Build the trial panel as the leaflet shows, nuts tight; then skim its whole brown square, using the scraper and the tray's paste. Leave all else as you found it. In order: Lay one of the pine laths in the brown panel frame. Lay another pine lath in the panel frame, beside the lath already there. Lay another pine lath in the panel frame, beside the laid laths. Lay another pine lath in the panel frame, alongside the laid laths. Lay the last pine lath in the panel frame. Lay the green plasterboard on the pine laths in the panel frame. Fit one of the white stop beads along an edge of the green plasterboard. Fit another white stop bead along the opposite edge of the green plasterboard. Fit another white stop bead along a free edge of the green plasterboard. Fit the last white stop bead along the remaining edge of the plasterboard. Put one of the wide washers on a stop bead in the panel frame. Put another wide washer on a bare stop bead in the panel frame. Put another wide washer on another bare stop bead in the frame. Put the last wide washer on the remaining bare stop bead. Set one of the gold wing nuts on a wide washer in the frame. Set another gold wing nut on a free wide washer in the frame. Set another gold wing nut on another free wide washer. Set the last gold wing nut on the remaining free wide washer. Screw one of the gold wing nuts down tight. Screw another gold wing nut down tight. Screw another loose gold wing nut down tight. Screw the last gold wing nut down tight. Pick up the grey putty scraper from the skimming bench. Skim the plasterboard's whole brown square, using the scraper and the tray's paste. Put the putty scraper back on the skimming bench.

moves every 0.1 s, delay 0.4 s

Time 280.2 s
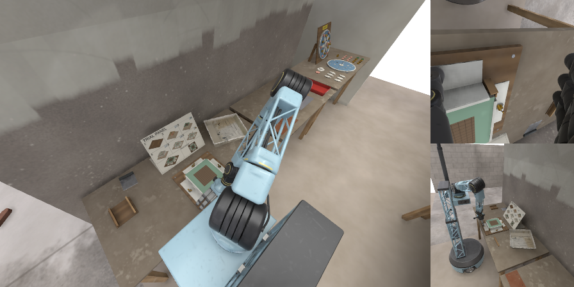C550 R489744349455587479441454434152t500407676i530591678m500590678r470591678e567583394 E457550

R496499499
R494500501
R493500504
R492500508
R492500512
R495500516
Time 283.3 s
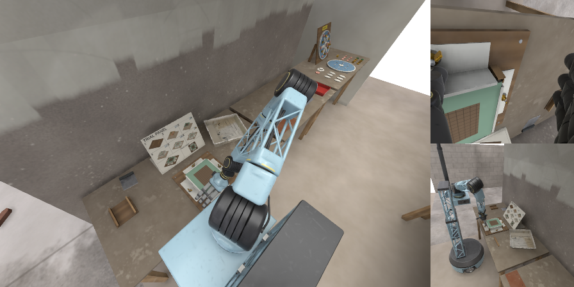C550 R486744358454586478444452432152t500399671i530591678m500590678r470591678e568582394 E457550

R487468496500499500500t500509508
R473471492501497500500t500514512
R457481488501495500500t500524516e454484512
R446491486501494500500t500522514
R446497484501493500500t500516509
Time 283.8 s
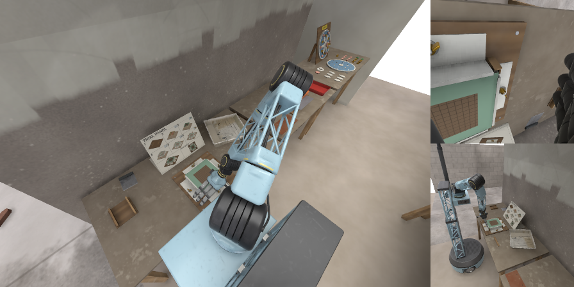C550 R484738358455587479441454434152t500378656i530591678m500590678r470591678e564574393 E457550

R448499482502493501500
R449499483502492501500
R449500485502492501500t500502501
R446500490502491500500
R442500497502490500500
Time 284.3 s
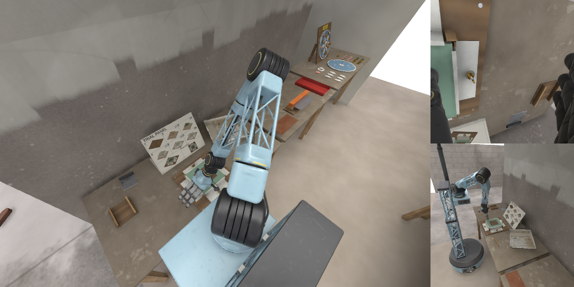C550 R460729351458588476448455427152t500404674i530591678m500590678r470591678e531567400 E457550

R438499506502488501500
R437499515502488501500
R438499521502488501500
R438500524503487501500
R439500525503487502500e461505491
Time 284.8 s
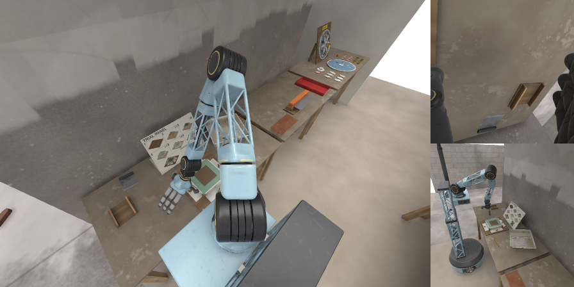C550 R432729346462588473461458418152t500407676i530591678m500590678r470591678e496565400 E457550

R439500526503487502500e462507491
R439499525502488502500e464512493
R438500525502488501500e465516494
R438500526503489502500
R439500526503489502500
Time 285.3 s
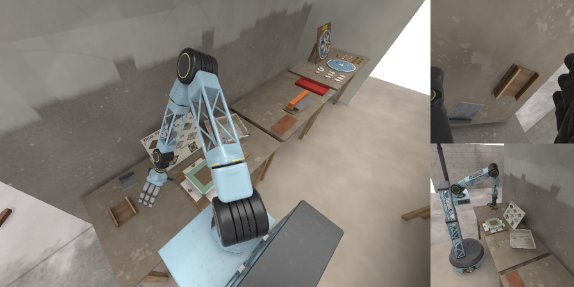C550 R400729358467589468482461410152t500407676i530591678m500590678r470591678e474566394 E457550

R439499525502490502500
R439500525502490502500
R439502525502491502500
R439505525502492502500e463537490
R446511521502494502500
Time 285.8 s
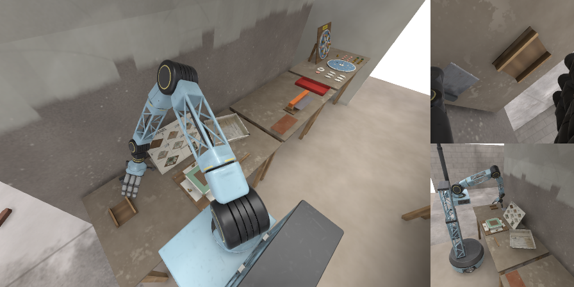C550 R371729370472589465501464407152t500407676i530591678m500590678r470591678e460574392 E457550

R462522515502496501500
R480527509
R492521504501500501500
R499510501
R501503500
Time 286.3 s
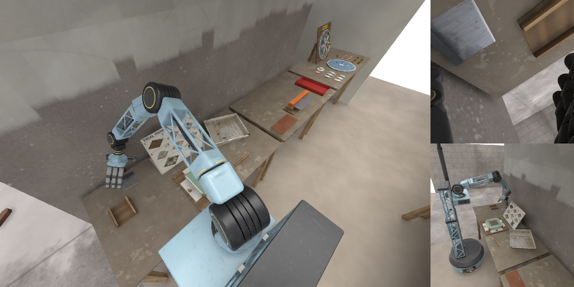C550 R340731382476590462517466408152t500407676i530591678m500590678r470591678e442593389 E457550

hold
hold
R500514503
R500527505
R500533504500501501500
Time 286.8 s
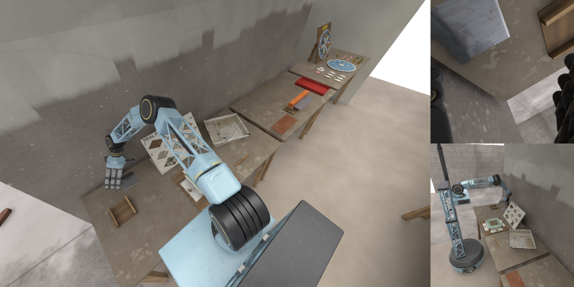C550 R334739384477590463519467408152t500407676i530591678m500590678r470591678e437603388 E457550

R499526503
R500514500
R500504500
hold
hold
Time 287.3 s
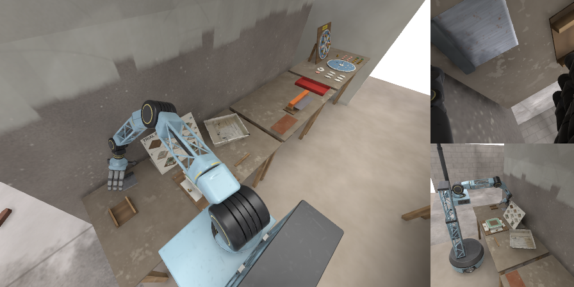C550 R334750386476590463518467407152t500407676i530591678m500590678r470591678e436613388 E457550

hold
R506500492
R511500485
R514500480
R514500481
R509500488
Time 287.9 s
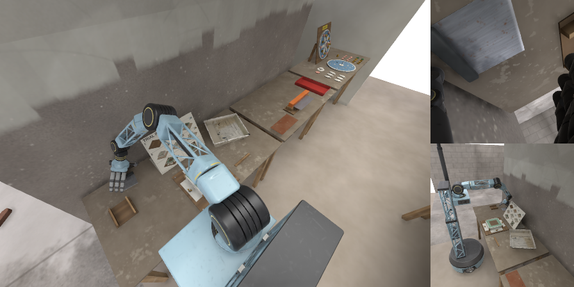C550 R334752386475590463518467407152t500407676i530591678m500590678r470591678e436613388 E457550

hold
Rt500501500
hold
R500498499
R499493501
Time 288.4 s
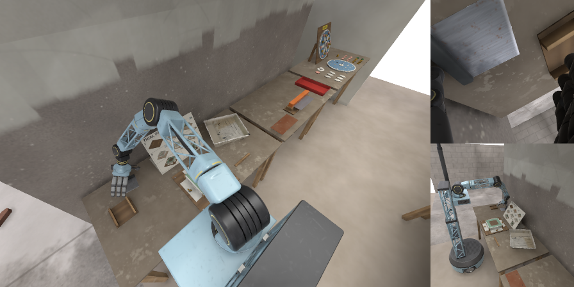C550 R340752378475590464518468407152t500407676i530591678m500590678r470591678e438608389 E457550

R498487503
R498482503
R499483500
R500489500
hold
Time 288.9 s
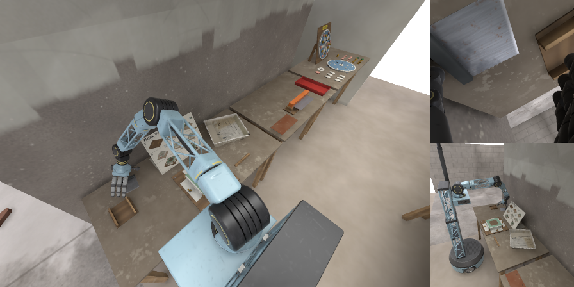C550 R340750378475590464518467407152t500408676i530591678m500590678r470591678e438606389 E457550

hold
hold
Ri500502499r500502500
Ri500511495r500511495
Ri500521489r500517491
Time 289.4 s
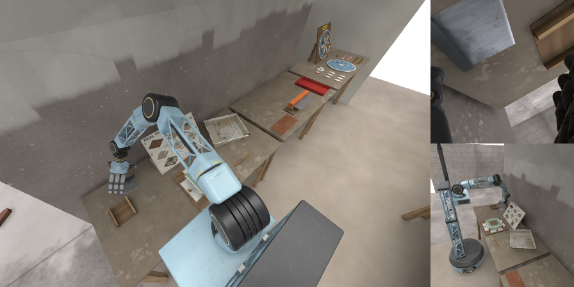C550 R339745379475590464518467407152t500408676i530591678m500590678r470591678e439603389 E457550

Rt500499500i500522488r500523486
Ri500516490r500517490
Ri500513490r500515489
Ri500509492r500511491
Ri500509492r500508493
hold
